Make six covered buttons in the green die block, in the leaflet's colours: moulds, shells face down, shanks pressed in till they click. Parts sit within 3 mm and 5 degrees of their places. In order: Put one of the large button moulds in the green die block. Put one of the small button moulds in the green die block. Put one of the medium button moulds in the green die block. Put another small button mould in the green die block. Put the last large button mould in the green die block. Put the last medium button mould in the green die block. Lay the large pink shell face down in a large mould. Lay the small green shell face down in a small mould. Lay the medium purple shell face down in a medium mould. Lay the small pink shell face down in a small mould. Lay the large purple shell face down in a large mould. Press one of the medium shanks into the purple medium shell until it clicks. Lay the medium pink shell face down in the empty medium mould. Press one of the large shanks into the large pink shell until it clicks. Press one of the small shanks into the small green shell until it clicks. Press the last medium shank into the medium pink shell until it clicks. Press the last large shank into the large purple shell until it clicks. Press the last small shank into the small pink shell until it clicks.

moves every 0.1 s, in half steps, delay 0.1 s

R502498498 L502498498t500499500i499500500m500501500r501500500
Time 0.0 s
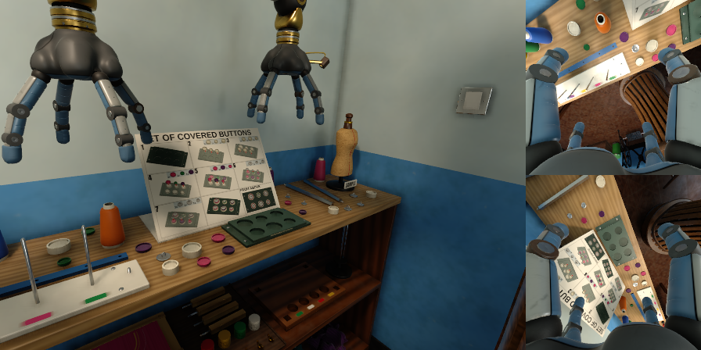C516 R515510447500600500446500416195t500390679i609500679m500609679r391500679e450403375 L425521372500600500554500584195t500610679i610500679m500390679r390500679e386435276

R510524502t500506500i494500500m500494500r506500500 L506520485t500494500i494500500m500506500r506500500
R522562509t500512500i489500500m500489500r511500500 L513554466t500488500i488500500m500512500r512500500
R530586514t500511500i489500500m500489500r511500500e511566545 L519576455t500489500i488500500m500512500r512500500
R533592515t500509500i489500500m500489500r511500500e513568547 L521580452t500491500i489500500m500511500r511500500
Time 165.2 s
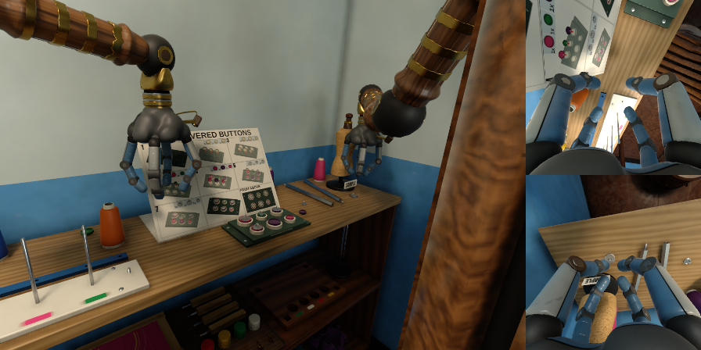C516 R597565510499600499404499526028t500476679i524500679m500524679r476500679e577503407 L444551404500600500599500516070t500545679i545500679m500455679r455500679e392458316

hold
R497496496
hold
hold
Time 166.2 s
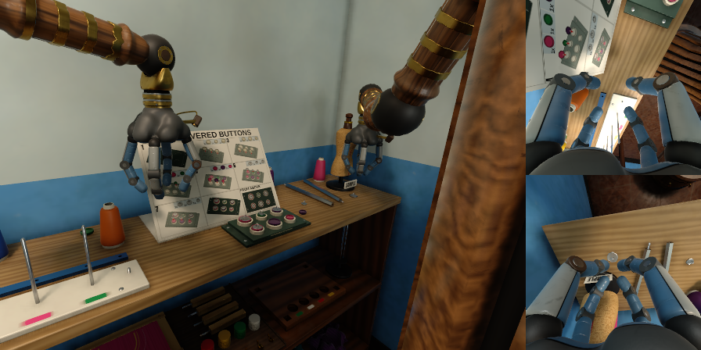C516 R597565511500600500403500526028t500476679i524500679m500524679r476500679e577502408 L444551404500600500599500516070t500545679i545500679m500455679r455500679e392458316

R504576487
R499586506
R490572528
R491540522
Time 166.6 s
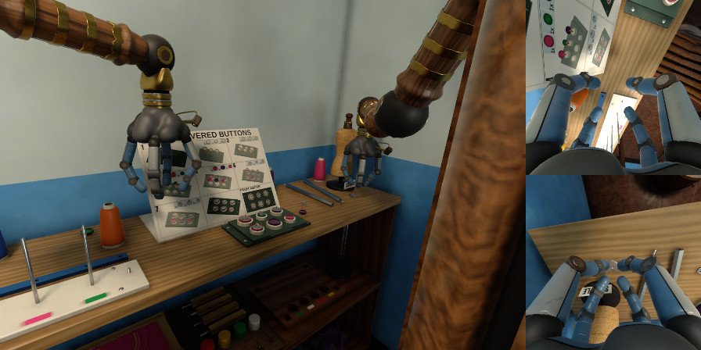C516 R597578510500600499403500526028t500476679i524500679m500524679r476500678e578503408 L444551404500600500599500516070t500545679i545500679m500455679r455500679e392458316

R497512507
R500510498
R499520496
R500520498
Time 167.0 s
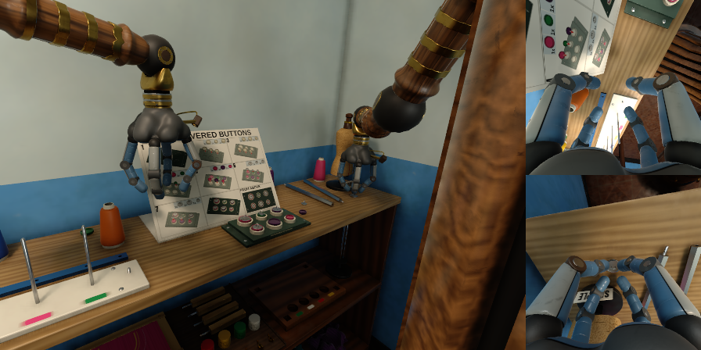C516 R595585514500600499403500526028t500476679i524500679m500524679r476500678e579501411 L444551404500600500599500516070t500545679i545500679m500455679r455500679e392458316

R502512498
R502506498
hold
hold
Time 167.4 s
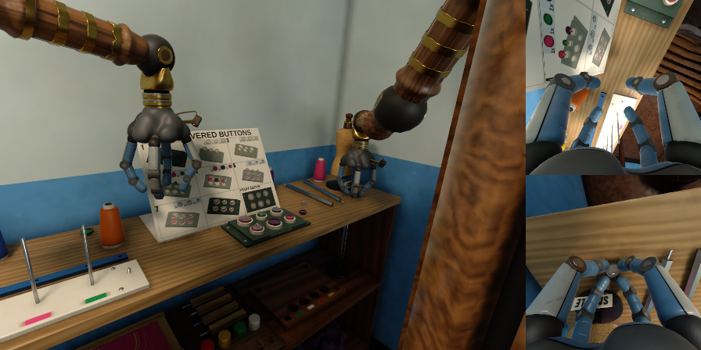C516 R595588514500600500403500526028t500476679i524500679m500524679r476500678e579501412 L444551404500600500599500516070t500545679i545500679m500455679r455500679e392458316

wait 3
R502498498
hold
hold
Rt500506500i495500500m500495500r504500500
hold
Rt500506500i494500500m500495500r504500500
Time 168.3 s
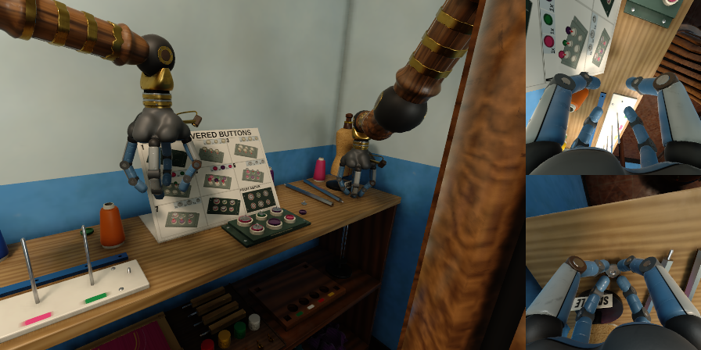C516 R595588514500600500403500526026t500477679i523500679m500523679r477500679e579501411 L444551404500600500599500516070t500545679i545500679m500455679r455500679e392458316

Rt500506500i494500500m500495500r505500500
Rt500506500i494500500m500494500
Rt500506499i494500499r500501500
Rt500502499i493500499m500499499
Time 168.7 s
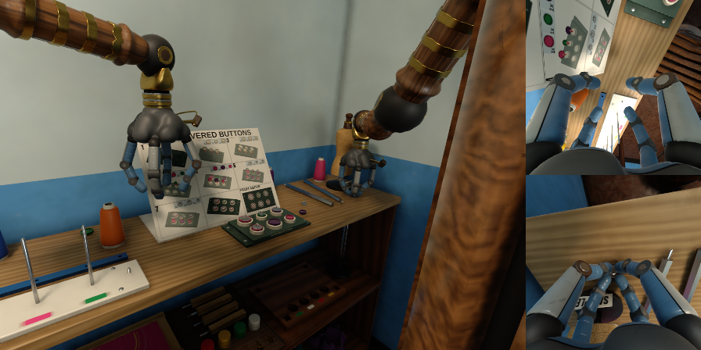C516 R595588514500600500403500526014t500485680i517500680m500518680r481499680e579501412 L444551404500600500599500516070t500545679i545500679m500455679r455500679e392458316

Rt500504498i494500497m500494497r505501498
Rt500506496i492500495m501491495r509500496
Rt500506497i492500495
hold
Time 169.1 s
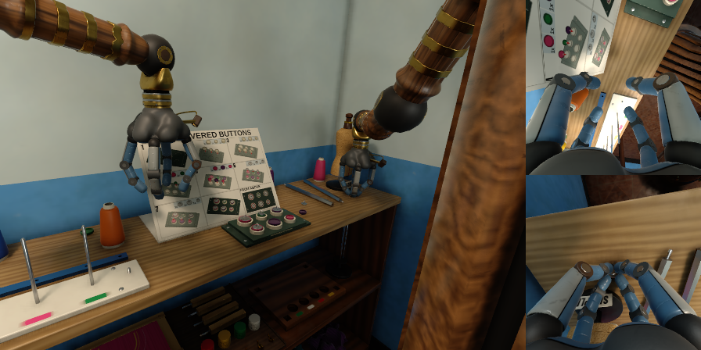C516 R595588513500600500403500526013t500486680i516500680m500518680r480500680e579501412 L444551404500600500599500516070t500545679i545500679m500455679r455500679e392458316

hold
R502490498
R499478494
R489468481
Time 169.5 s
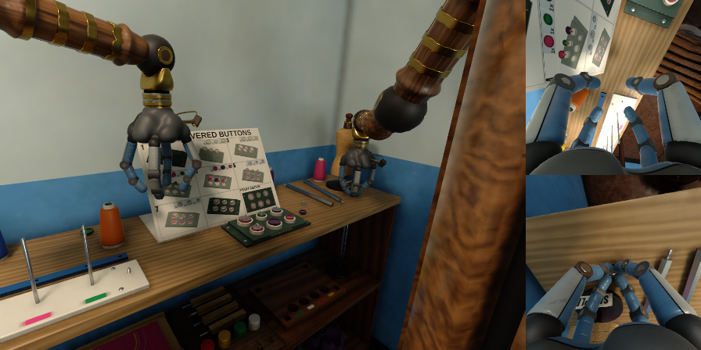C516 R595587514500600500403500526013t500486680i516499680m500518680r480501680e579501411 L444551404500600500599500516070t500545679i545500679m500455679r455500679e392458316

R476466463
R460462447
R446462435
R435472431e485526438
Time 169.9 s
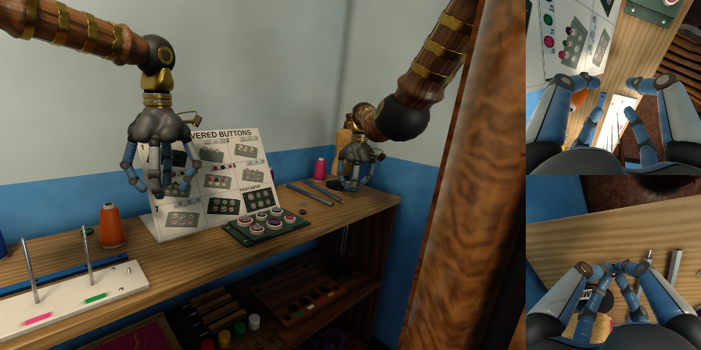C516 R590580507500600500403500526013t500486680i516499680m500518680r480501680e577506402 L444551404500600500599500516070t500545679i545500679m500455679r455500679e392458316

R431482430
R426490428
R426496428
R428498428
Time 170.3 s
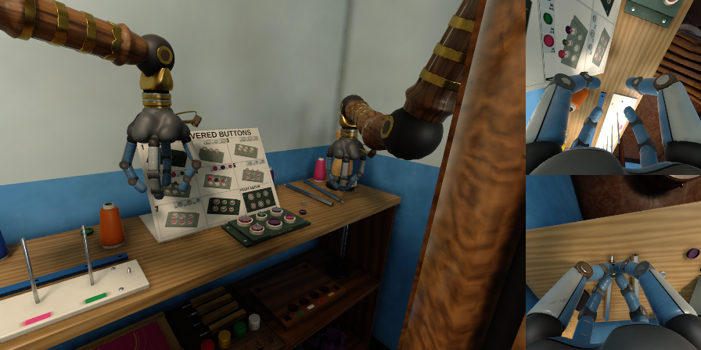C516 R575575492501600501403501526013t500486680i516500680m500518680r481501680e576512387 L444551404500600500599500516070t500545679i545500679m500455679r455500679e392458316

R428498428
R428498428
R426500428
R426500428498500502500
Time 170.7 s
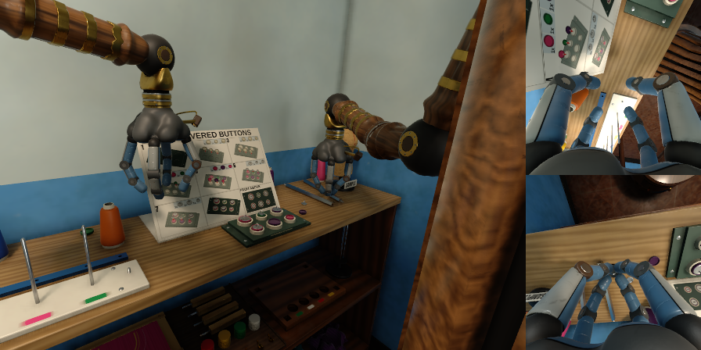C516 R559574476501600501403501526013t500486680i516500680m500518680r481501680e581516374 L444551404500600500599500516070t500545679i545500679m500455679r455500679e392458316

R428500428
R428500428
R426498428
R426498428
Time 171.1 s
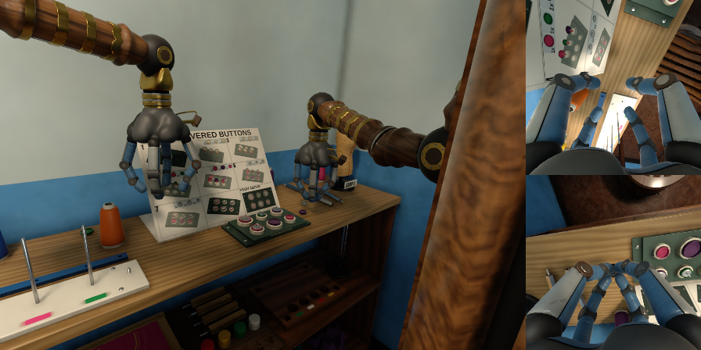C516 R542574460501600501403500526013t500486680i516500680m500518680r481501680e585518366 L444551404500600500599500516070t500545679i545500679m500455679r455500679e392458316

R429498430
R427498430
R427498430
R432496435
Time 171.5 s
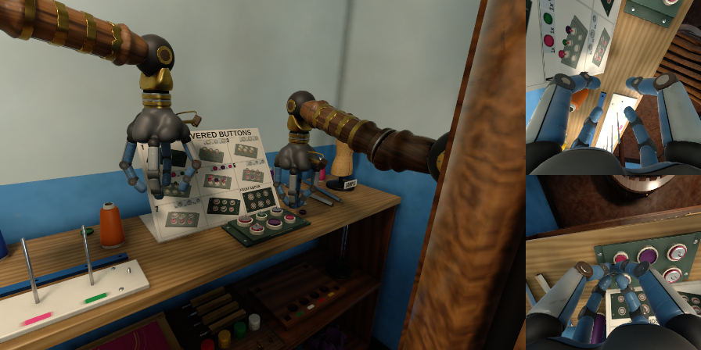C516 R525574445501600501403500526013t500486680i516500680m500518680r481501680e587519362 L444551404500600500599500516070t500545679i545500679m500455679r455500679e392458316

R441498444
R464512465
R490526487
R504522499
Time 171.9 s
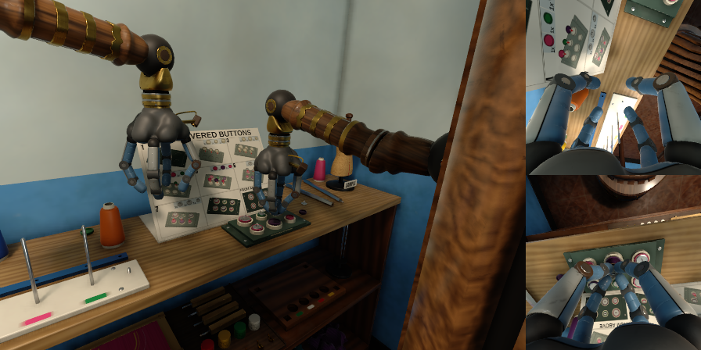C516 R512575434501600501403500526013t500486680i516500680m500518680r481501680e586519360 L444551404500600500599500516070t500545679i545500679m500455679r455500679e392458316

R504514501
hold
hold
hold
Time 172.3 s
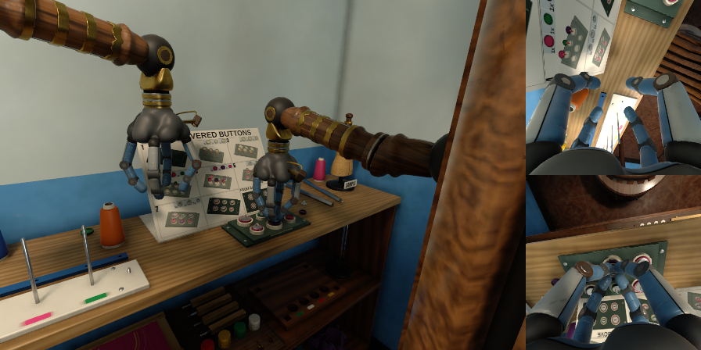C516 R512579434500600500403500526013t500486680i516499680m500518680r481501680e586519360 L444551404500600500599500516070t500545679i545500679m500455679r455500679e392458316

R504504499
R504508499
R504508499
R504506499
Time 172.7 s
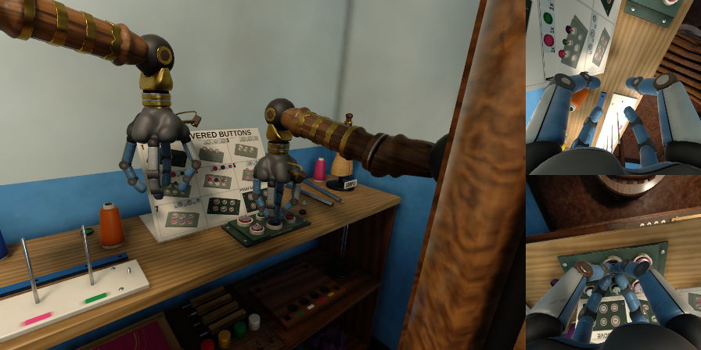C516 R512580433500600500403500526013t500486680i516500680m500518680r481501680e586519360 L444551404500600500599500516070t500545679i545500679m500455679r455500679e392458316

R502504500
R502504500
hold
hold
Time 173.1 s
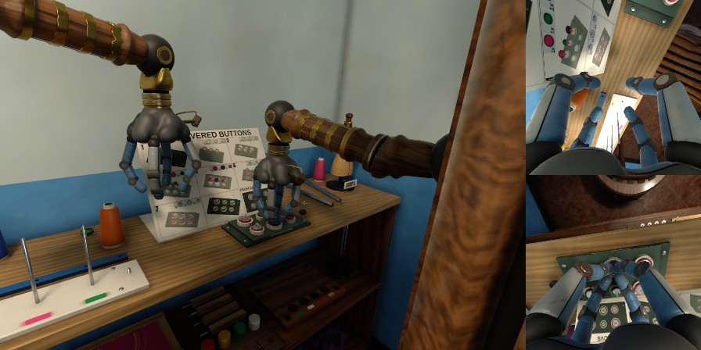C516 R513581434500600500403500526013t500486680i516499680m500518680r481501680e586519360 L444551404500600500599500516070t500545679i545500679m500455679r455500679e392458316

R502500500t500505497i493501496m500492496r508499496
R502498500t500500498i497501497m500496497r504499497
R504492499t500496499i503501498m500501498r500499499
R504486499t500494499i504501499m500503499r499499499
Rt500494500i505501500
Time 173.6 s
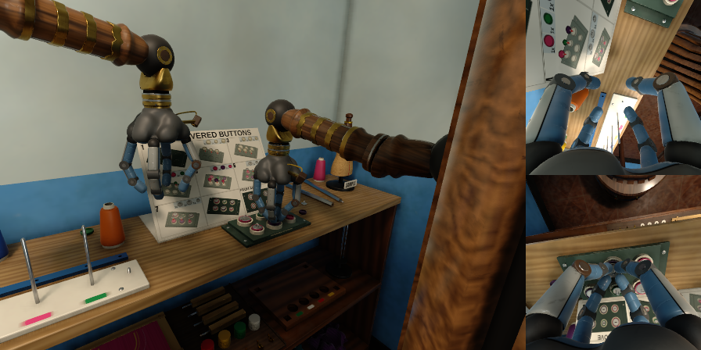C516 R513580434500600500403500526015t500483678i517500679m500518679r480500679e587519360 L444551404500600500599500516070t500545679i545500679m500455679r455500679e392458316

R502496500t500497500i503500500
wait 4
R504500499
hold
hold
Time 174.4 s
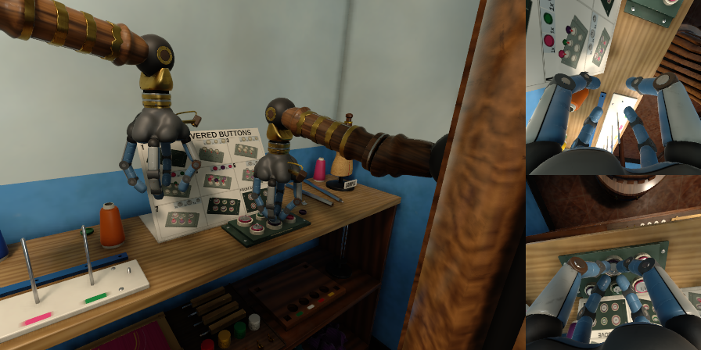C516 R513579434500600500403500526022t500479679i521500678m500521679r480500679e586519360 L444551404500600500599500516070t500545679i545500679m500455679r455500679e392458316

R504498499
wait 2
Rt500504500i496500500m500495500r504500500
hold
Rt500504500i496500500m500495500r504500500
Rt500504500i495500500m500494499r505500500
